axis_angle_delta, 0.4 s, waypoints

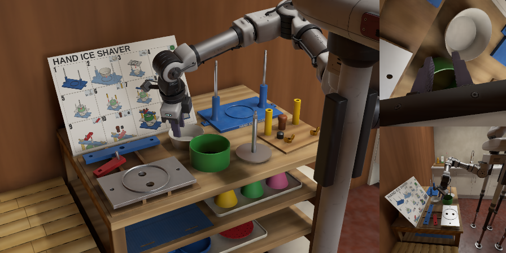R 666 233 97, 23 -20 -95, 73 -62 30, 30. Camera -430 697 740, 80 -36 -47, -43 -90 -2

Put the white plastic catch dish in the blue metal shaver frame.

position: 1.3 -0.9 -2.9
